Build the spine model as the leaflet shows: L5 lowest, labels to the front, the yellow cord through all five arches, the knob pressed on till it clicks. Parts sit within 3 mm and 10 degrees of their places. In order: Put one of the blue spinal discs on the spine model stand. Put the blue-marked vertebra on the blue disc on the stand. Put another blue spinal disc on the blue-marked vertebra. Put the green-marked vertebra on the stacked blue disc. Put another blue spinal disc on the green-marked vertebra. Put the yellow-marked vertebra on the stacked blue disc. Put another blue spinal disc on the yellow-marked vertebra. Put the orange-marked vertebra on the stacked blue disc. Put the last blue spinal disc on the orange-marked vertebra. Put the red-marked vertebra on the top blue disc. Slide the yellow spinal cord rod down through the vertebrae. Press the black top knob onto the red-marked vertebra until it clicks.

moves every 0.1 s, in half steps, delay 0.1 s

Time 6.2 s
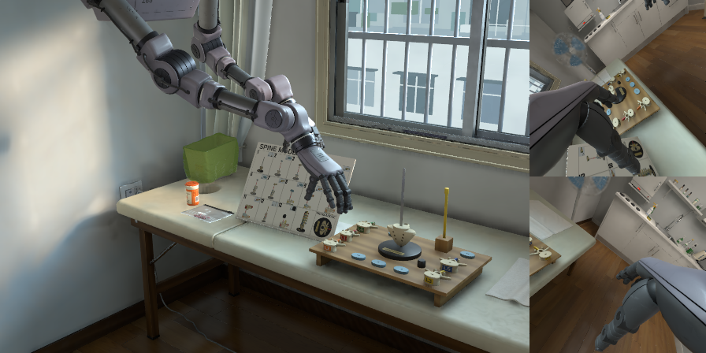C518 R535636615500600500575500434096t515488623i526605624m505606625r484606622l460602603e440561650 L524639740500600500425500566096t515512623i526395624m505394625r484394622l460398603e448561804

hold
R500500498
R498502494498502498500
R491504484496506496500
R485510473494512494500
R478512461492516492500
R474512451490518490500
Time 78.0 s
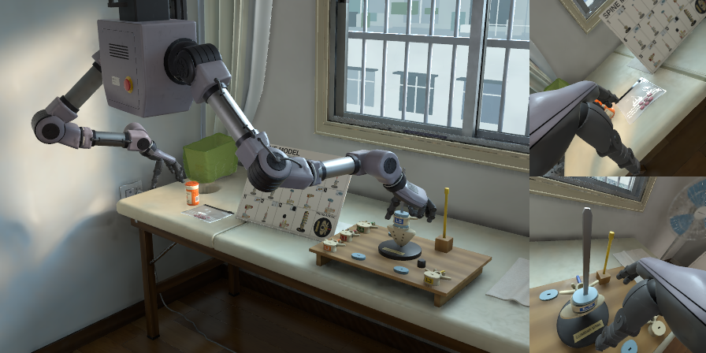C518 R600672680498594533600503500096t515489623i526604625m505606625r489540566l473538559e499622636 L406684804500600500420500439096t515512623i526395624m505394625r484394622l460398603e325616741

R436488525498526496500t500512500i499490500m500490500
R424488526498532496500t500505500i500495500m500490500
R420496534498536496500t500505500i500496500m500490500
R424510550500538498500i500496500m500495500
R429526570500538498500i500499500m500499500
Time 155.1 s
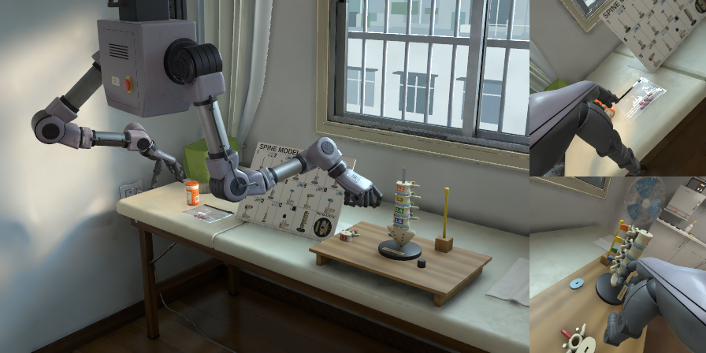C518 R573679714515598514588493453030t515516609i524578611m505544574r489540566l473538560e472644681 L406684804500600500421500439096t515512623i526395624m505394625r484394622l460398603e325616741

R544548577489476507500t500501500i500499500m500499500r500500501l500500499
R567546557491474507500t500497500i500502498m500500501r500500501l500500501
R581544538493472507500l500500501
R585540513494476506500t500497500
R578536494496480504500
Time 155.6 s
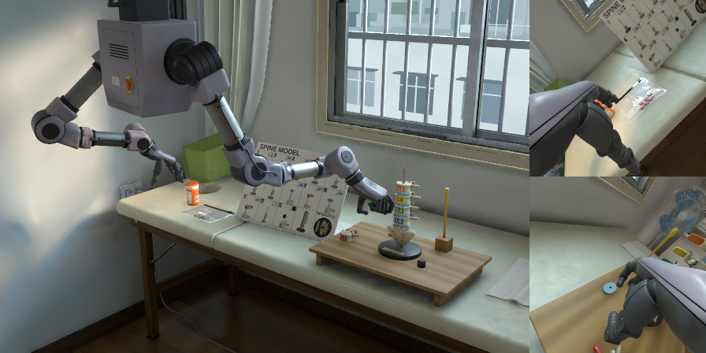C518 R590692728505600507597497476029t515516609i524577610m505544574r489540566l473538559e490636694 L406684804500600500420500439096t515512623i526395624m505394625r484394622l460398603e325616741

R559534485498484504500
R541532483498488502500
R525526486
R511518493
hold
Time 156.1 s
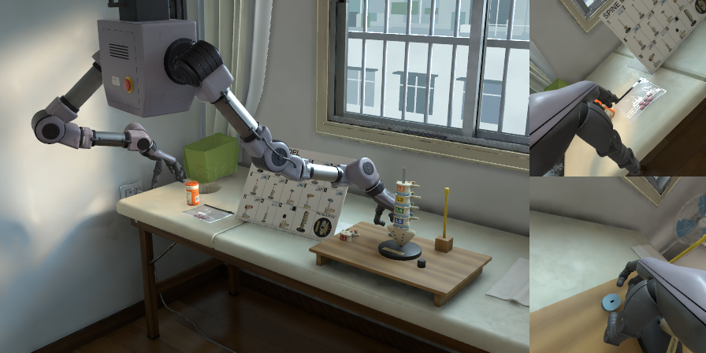C518 R599699725502600506599499485030t515516609i524577610m505544574r489540566l473538559e501629697 L406684804500600500420500439096t515512623i526395624m505394625r484394622l460398603e325616741

R500502498500500500500
hold
hold
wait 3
R506508496
R511514493500502500500
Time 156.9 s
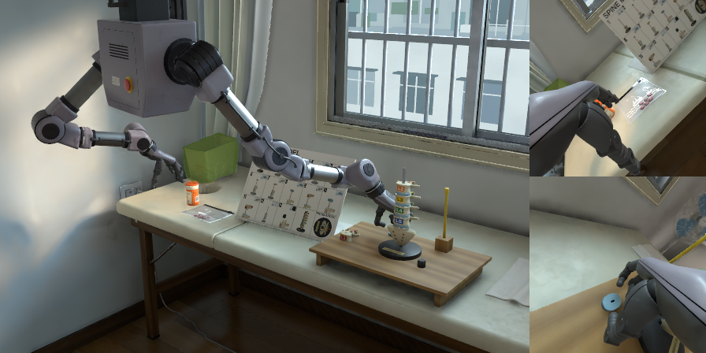C518 R599700725502600506599499485030t515516609i524577610m505544574r489540566l473538559e501629697 L406684804500600500420500439096t515512623i526395624m505394625r484394622l460398603e325616741

R512518495
R506522498
R502524498
R500522498
R500514500
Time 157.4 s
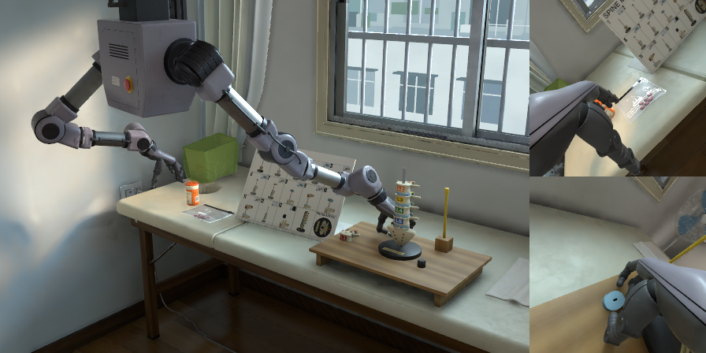C518 R601706724502600506599499484030t515516609i524577610m505544574r489540566l473538559e507623700 L406684804500600500420500439096t515512623i526395624m505394625r484394622l460398603e325616741

R500510500
hold
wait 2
Rt500503500i500497500
Rt500505500i499496500
Ri499495500
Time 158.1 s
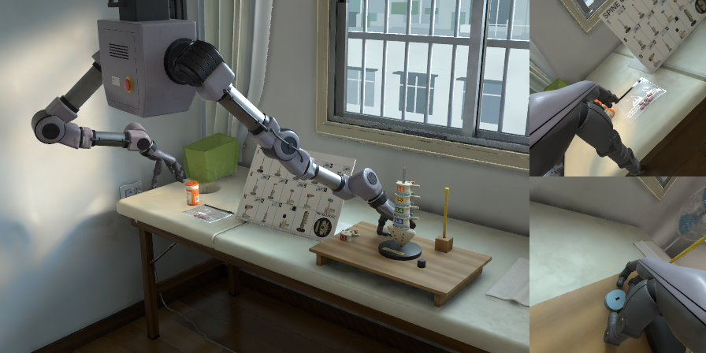C518 R601707724502600506599499484028t515517608i524576610m505544574r489540566l473538559e508622701 L406684804500600500420500439096t515512623i526395624m505394625r484394622l460398603e325616741

Rt500505500i499495500
R498502500t500504500i499495500
Ri499495500
Rt500503500i499495500
Rt500499500i500499499
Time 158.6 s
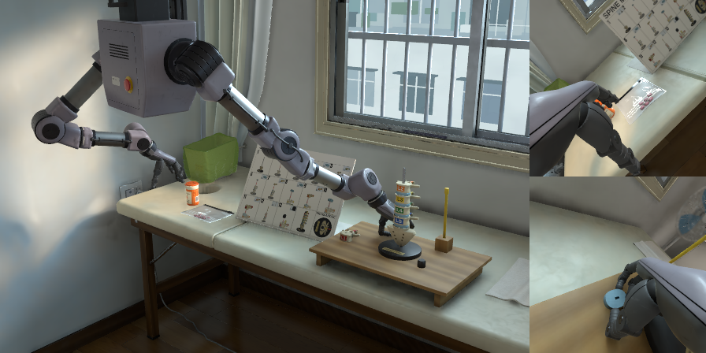C518 R601707724502600506599499484019t515522608i523569610m505544574r489540566l473538559e508622701 L406684804500600500420500439096t515512623i526395624m505394625r484394622l460398603e325616741

Rt501502499i500497498m500500497r500500498l500500498
Rt501503499i500496498r500500497
Rt501504500i500495499m500500497r500500497l500500497
Rt500504500m500500497r500500497
Ri499494498m500500497r500500497l500500498
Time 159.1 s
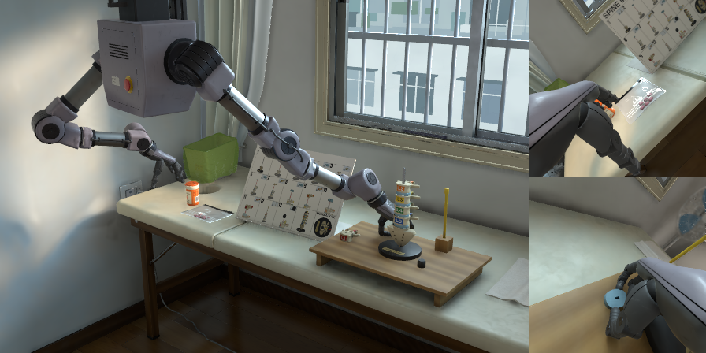C518 R601707724502600506599499484018t516523608i523568609m505544571r489540563l473538557e508622701 L406684804500600500420500439096t515512623i526395624m505394625r484394622l460398603e325616741

Rt500505499m500500497r500500497l500500498
Rm500500497r500500497l500500498
R498498502
R496488504m500500497r500501497l500501498
R495472512
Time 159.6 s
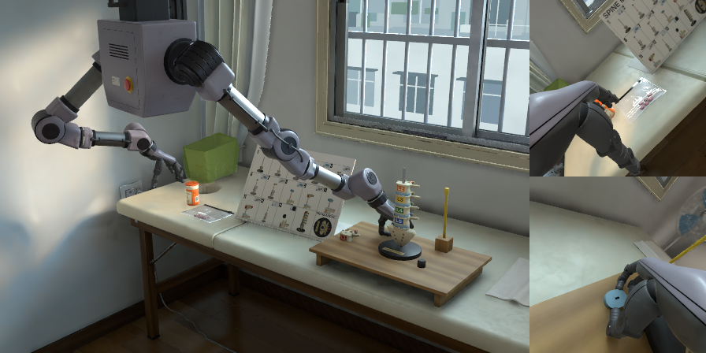C518 R601707724502600506599499484018t515523608i523568610m505544567r489540559l473538554e508622701 L406684804500600500420500439096t515512623i526395624m505394625r484394622l460398603e325616741

R495458518m500500497l500501498
R496442522m500501498r500501499
R498426524498498500500
R499412518496498502500r500502499l500501499
R498406504
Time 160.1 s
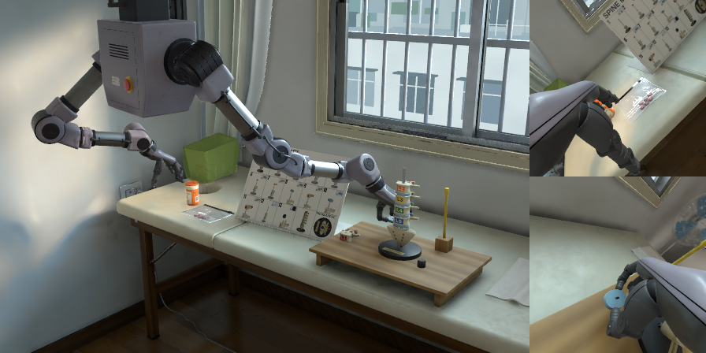C518 R600692729502600505599498485018t515523608i523568610m505545563r488542556l473539552e501629698 L406684804500600500420500439096t515512623i526395624m505394625r484394622l460398603e325616741

R497402492498498502500
R494400478496498504500
R493402468496498504500
R495406462
R492410452498498502500
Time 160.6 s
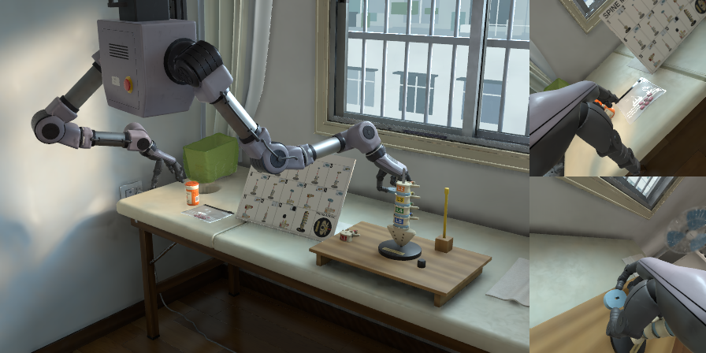C518 R598665725501600503599500486018t515523608i523568610m505545563r488543555l472540551e501631692 L406684804500600500420500439096t515512623i526395624m505394625r484394622l460398603e325616742

R490416445498496502500
R489418439
R489422433500498502500
R488428427500496502500
R489436417500496500500
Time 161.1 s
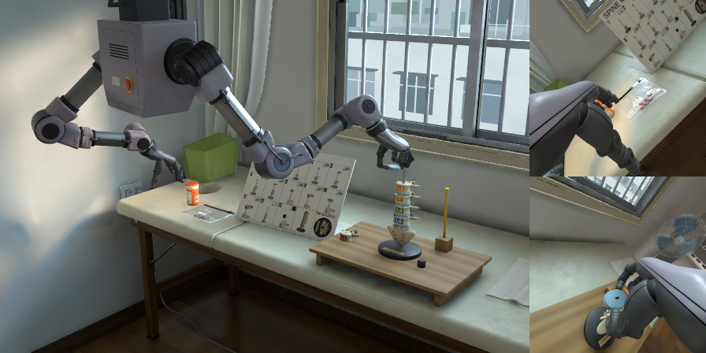C518 R595643709500600502599500489018t515523608i523568610m505545563r488543555l472540551e505630675 L406684804500600500420500439096t515512623i526395624m505394625r484394622l460398603e325616742

R493458414502496498500
R497480416504496498500
R502500430506496500500
R506516445506496500500
R507518463504496498500
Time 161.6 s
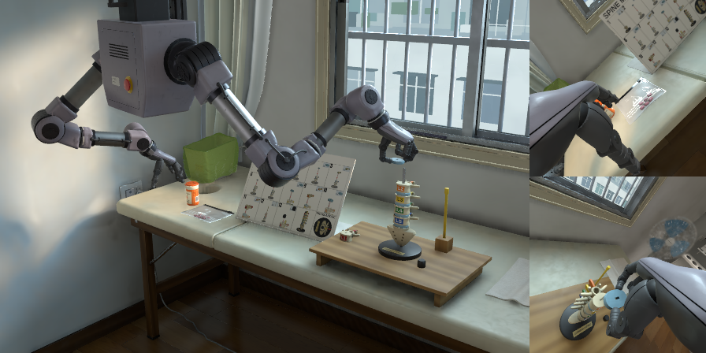C518 R594637689501600505600499493018t515523608i523568610m505545563r488543555l472540551e505622644 L406684804500600500420500439096t515512623i526395624m505394625r484394622l460398603e325616742

R504508478
R501498488
hold
hold
hold
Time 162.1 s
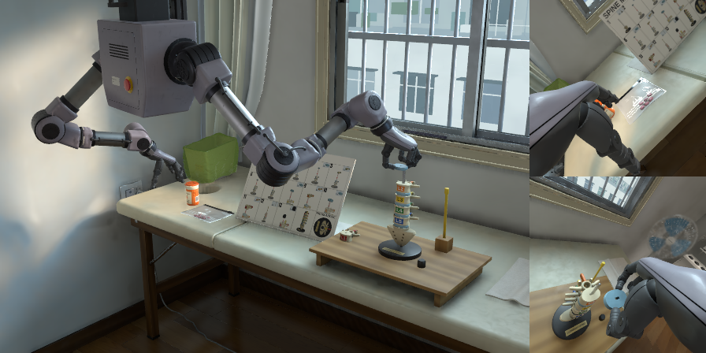C518 R594638684502600506600498494018t515523608i523568610m505545563r488543555l472540551e505619638 L406684804500600500420500439096t515512623i526395624m505394625r484394622l460398603e325616741

hold
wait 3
R509500515500494500500
R516500531500488500500
R519502537500486502500
R519502533498488500500
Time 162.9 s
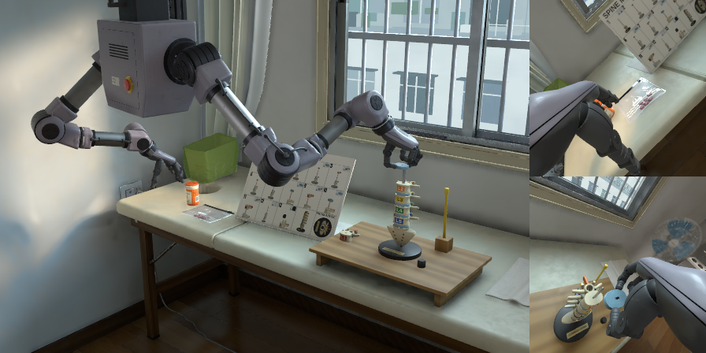C518 R596638687502600506600498499018t515523608i523568610m505545563r488543555l472540551e506621643 L406684804500600500421500439096t515512623i526395624m505394625r484394622l460398603e325616741

R514502523498492500500
R507504515500496500500
R503504508
R502504502
R502506500
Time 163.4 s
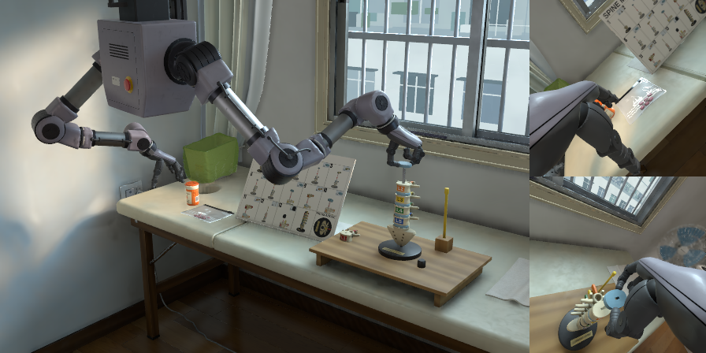C518 R599639693501600506600499505018t515523608i523568610m505545563r488543555l472540551e508623652 L406684804500600500421500439096t515512623i526395624m505394625r484394622l460398603e325616741

R500506500
R498506498
R500506498
R500506500t501505498i500495499l500501500
R500504502
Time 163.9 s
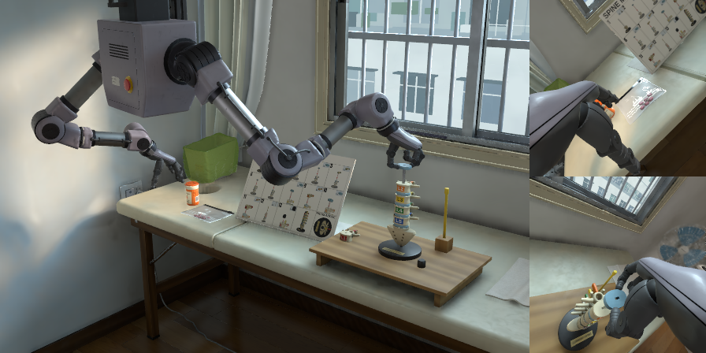C518 R599641693501600506600499505018t515523608i523568610m505545563r488543555l472540551e507624652 L406684804500600500420500439096t515512623i526395624m505394625r484394622l460398603e325616741

hold
R500502500
hold
R500500500
R500500500
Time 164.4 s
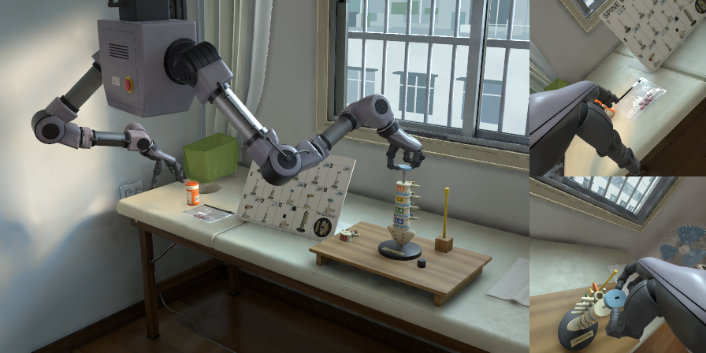C518 R599641693501600506600499505018t515524608i523568610m505545563r488543555l472541551e507624652 L406684804500600500420500439096t515512623i526395624m505394625r484394622l460398603e325616741

R500508500
R500520500
R500532500
R500538500
R500536500
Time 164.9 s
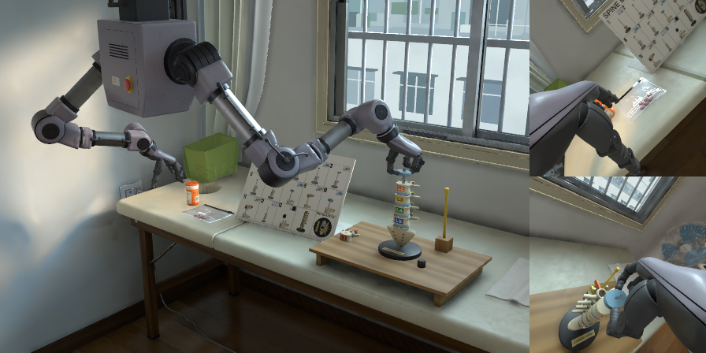C518 R599647693501600506600499505018t515524608i523568610m505545563r488543555l472541551e505626652 L406684804500600500420500439096t515512623i526395624m505394625r484394622l460398603e325616741

R500530500
R500520500
R500512500
hold
hold
